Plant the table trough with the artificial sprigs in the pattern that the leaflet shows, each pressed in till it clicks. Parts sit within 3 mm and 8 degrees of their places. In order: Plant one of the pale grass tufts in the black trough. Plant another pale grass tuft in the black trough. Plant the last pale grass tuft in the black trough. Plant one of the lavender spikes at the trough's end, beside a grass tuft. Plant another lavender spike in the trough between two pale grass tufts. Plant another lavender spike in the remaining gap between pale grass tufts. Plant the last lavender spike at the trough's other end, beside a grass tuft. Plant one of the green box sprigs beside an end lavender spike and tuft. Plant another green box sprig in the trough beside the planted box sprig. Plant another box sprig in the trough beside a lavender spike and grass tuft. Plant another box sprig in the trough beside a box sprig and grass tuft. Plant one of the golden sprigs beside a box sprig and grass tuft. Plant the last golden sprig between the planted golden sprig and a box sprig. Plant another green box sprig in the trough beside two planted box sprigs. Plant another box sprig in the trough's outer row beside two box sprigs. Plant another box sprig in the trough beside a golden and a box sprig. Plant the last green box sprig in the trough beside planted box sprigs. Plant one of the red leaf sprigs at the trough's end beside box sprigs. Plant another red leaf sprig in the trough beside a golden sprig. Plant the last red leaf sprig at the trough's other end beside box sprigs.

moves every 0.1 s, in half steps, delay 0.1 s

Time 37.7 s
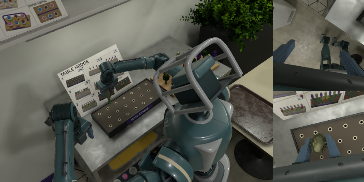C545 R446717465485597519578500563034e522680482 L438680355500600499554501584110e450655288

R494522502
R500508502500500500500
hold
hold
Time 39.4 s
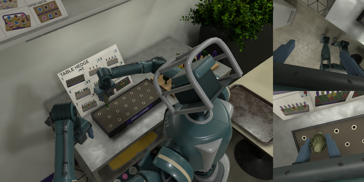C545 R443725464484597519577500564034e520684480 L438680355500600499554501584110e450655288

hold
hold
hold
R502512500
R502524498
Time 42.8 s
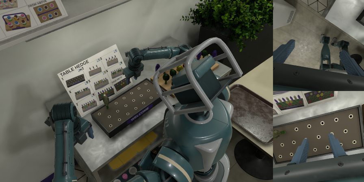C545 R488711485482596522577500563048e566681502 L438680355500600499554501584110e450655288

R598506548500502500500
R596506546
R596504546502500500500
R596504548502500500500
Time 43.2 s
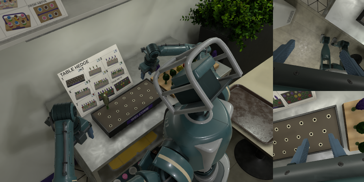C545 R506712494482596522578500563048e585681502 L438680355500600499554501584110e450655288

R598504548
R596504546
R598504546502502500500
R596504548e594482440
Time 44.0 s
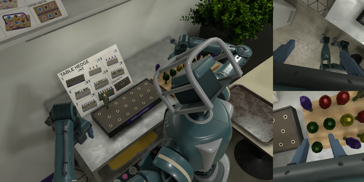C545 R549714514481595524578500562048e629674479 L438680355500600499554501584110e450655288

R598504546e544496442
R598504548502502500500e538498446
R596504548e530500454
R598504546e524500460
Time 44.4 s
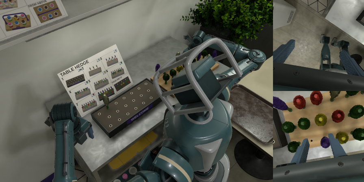C545 R570715524480595525578500562048e640673466 L438680355500600499554501584110e450655288

R598504546502500500500e518504468
R596504546e512508478
R596504546
R596504546
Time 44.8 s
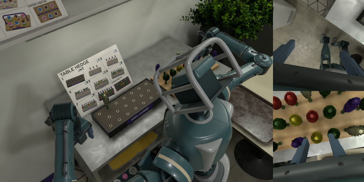C545 R591716534479594526578500562048e644674459 L438680355500600499554501584110e450655288

R588506542502502500500
R576508536
R556508528
R536508520
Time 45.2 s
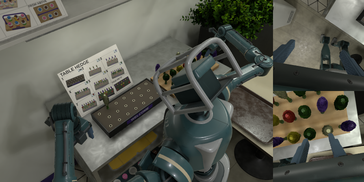C545 R612717544479594527579500562048e644675459 L438680355500600499554501584110e450655288

R518504510
hold
hold
hold
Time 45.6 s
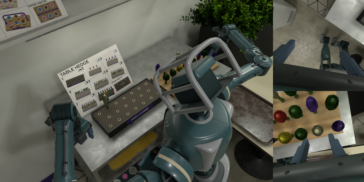C545 R615718546479594527579500562048e644675459 L438680355500600499554501584110e450655288

R494518506
R486540514500500502500
R482558518
R484564520
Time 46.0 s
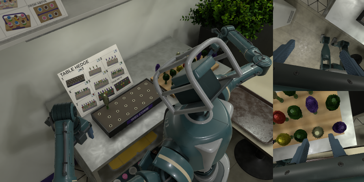C545 R613724548479594527579500561048e643676461 L438680355500600499554501584110e450655288

R488554516
R492538510
R496520504
hold
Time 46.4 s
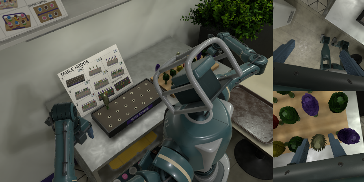C545 R611734551479594527579501561048e641678464 L438680355500600499554501584110e450655288

hold
hold
hold
R500500500500500500460
R500500500500500500460
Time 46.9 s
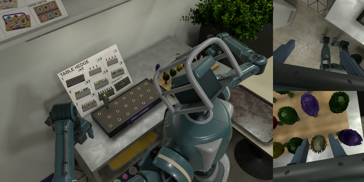C545 R610734551479594527579500561045e641678464 L438680355500600499554501584110e450655288

R500500500500500500460
R500500500500500500464
hold
hold
R500496500
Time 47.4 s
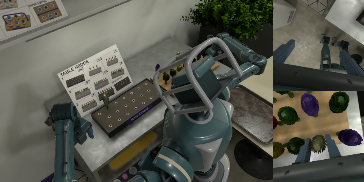C545 R610734551479594527579500561034e641678464 L438680355500600499554501584110e450655288

R500482500e502504496
R500462500
R492440496
R482422492
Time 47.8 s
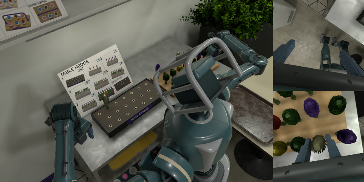C545 R610726551478594527579500561034e641677464 L438680355500600499554501584110e450655288

R468414486
R454412480
R436428472
R418448462
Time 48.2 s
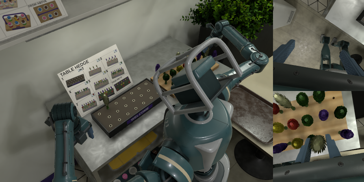C545 R600708546479594527579500561034e641673465 L438680355499600499554501584110e450655288

R408474458e494502510
R402492454
R400498454500498502500
R400500454
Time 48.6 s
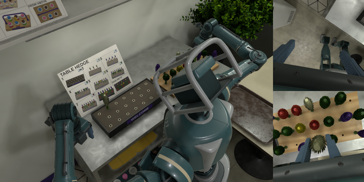C545 R579705537479594527579500562034e639673468 L438680355500600499554501584110e450655288

R400500454
R402500454
R402500454
R400500452
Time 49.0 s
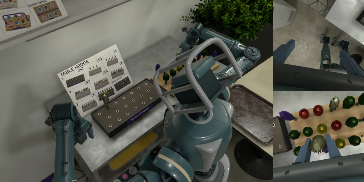C545 R561705528479594527579500562034e634673474 L438680355499600499554501584110e450655288

R400500454500498500500
R400500454
R400504452
R402508452
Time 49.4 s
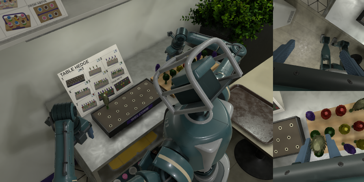C545 R536705516479594527578499562034e618675489 L438680355499600499554501584110e450655288

R402512454
R400516454500498502500e406518546
R402518454e404512538
R402516454
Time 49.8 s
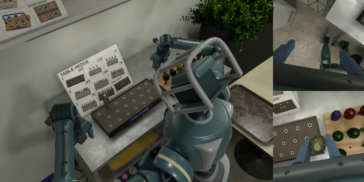C545 R514708506479594527578500563034e597679499 L438680355499600499554501584110e450655288

R404516454
R402518452
R404518454
R404518454
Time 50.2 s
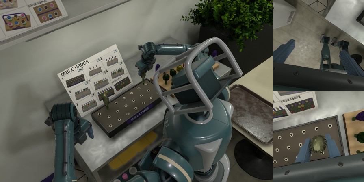C545 R496711498479594527578500563034e579682502 L438680355499600499554501584110e450655288

R404516454
R404516454500498502500
R412520458
R430522466e436504480
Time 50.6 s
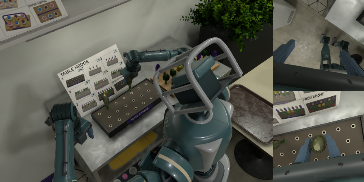C545 R475715488479594527577500563034e556685500 L438680355499600499554501584110e450655288

R458528480e462504486
R480530492
R494520498
hold
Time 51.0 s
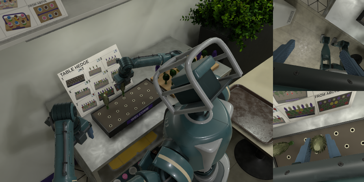C545 R467721484478594527577500563034e546687496 L438680355499600499554501584110e450655288

R502500500
hold
hold
R500504498
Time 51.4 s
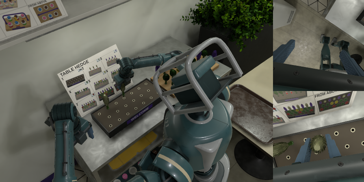C545 R467721484478594527577500564034e546687497 L438680355500600499554501584110e450655288

R502510498
R500518500
R498522504
R498516504
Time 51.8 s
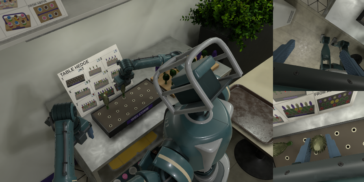C545 R467724484478594527577500564034e547688497 L438680355500600499554501584110e450655288

R500506502
hold
hold
R500512500
R502524498
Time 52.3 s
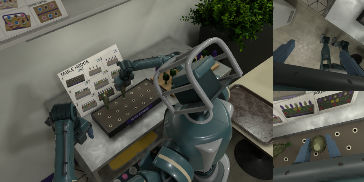C545 R467726484478594526577500564034e547689497 L438680355500600499554501584110e450655288

R502530498
R500526500
R500528500
R500524500
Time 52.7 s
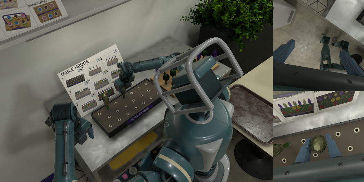C545 R467728484477593527577500564034e548691496 L438680355499600500554501584110e450655288

R502512500
R502500500
R502496500
hold
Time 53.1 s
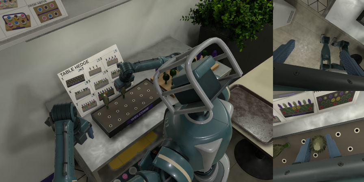C545 R467728484478594527577500564034e547690496 L438680355500600499554501584110e450655288

hold
hold
R502496500500500500514
hold
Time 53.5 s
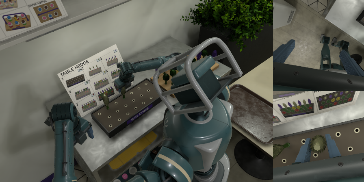C545 R467728484478594527577500564038e547690496 L438680355500600499554501584110e450655288

hold
hold
R500498500
R502482500
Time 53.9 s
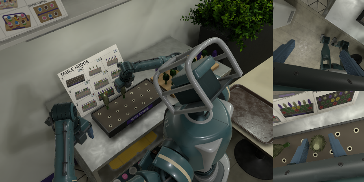C545 R467728484478594527577500564048e547690497 L438680355500600499554501584110e450655288

R504462502
R510440508
R518426516e510462508
R542436534e538464516
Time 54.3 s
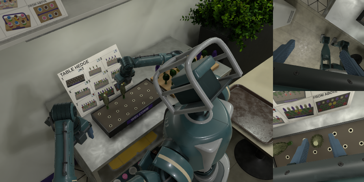C545 R469718485478594527577500564048e548687497 L438680355500600499554501584110e450655288

R566454550
R580480562
R584500566500502498500
R586508566
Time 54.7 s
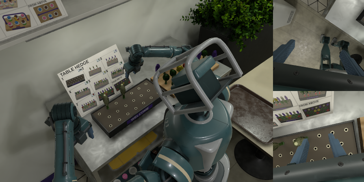C545 R486710498478594527577500563048e566682502 L438680355500600499554501584110e450655288

R586508566
R588508568
R588510568
R586508566
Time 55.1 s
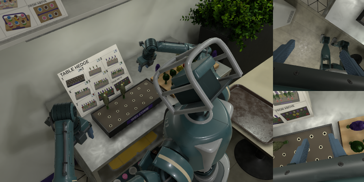C545 R505712513478594527578500563048e588682501 L438680355500600499554501584110e450655288

R586508566
R588508566500502500500
R586506566
R586508566
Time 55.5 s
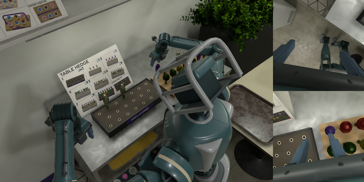C545 R521714525478594527578500563048e603680497 L438680355500600499554501584110e450655288

R588508568500502498500
R588508568
R588508568
R588508566
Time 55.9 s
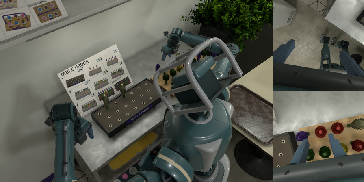C545 R543715542479594527578500562048e618675489 L438680355500600499554501584110e450655288

R586508564e526496484
R580508560
R568508552500502500500
R550508538
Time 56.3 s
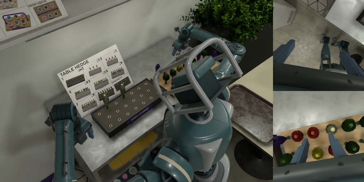C545 R558717553478594527579500562048e622675486 L438680355500600499554501584110e450655288

R534504526
R518502514
hold
hold
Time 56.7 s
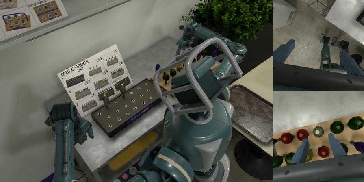C545 R565718558479594527579500561048e623674485 L438680355500600499554501584110e450655288

hold
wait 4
R494520504
R490542508
R488558514
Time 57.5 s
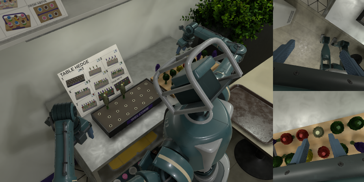C545 R564719559479594527579500561048e622674486 L438680355500600499554501584110e450655288

R486564518
R488556516
R492538510
R496518506
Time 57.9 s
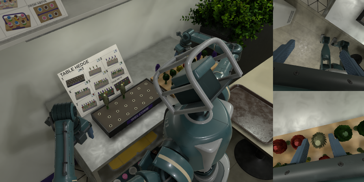C545 R561733562479594527579500561048e618676489 L438680355500600499554501584110e450655288

R498506502
hold
hold
R500498500500500500460
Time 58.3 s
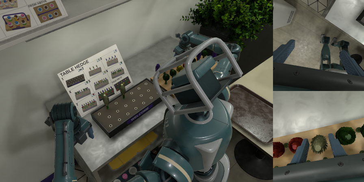C545 R561734563479594527579500561048e618676489 L438680355500600499554501584110e450655288

R500498500500500500460
R500500500500500500460
R500500500500500500465
R502498500
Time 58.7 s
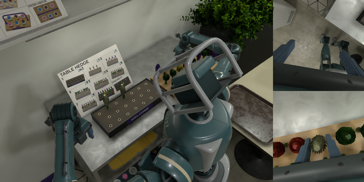C545 R561734563479594527579500561035e618676489 L438680355500600499554501584110e450655288

R500482500
R498462500
R494440496
R486424490
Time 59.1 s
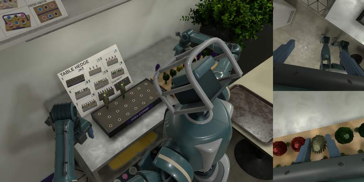C545 R560730563479594527579500561034e618676489 L438680355500600499554501584110e450655288

R472416476
R456414464
R442428452
R434444444
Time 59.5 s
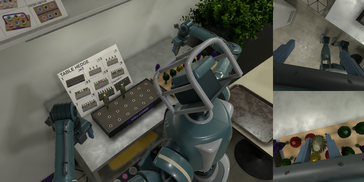C545 R555713558479594527579500561034e617676490 L438680355500600499554501584110e450655288

R426454438500498500500
R424462438
R422464436
R422466434
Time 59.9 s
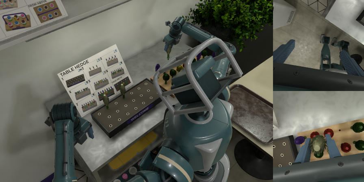C545 R537701543479594527578500562034e608678495 L438680355500600499554501584110e450655288

R422476434500498500500e448500522
R420490432e446498520 Le502496498
R422518434
R426538438
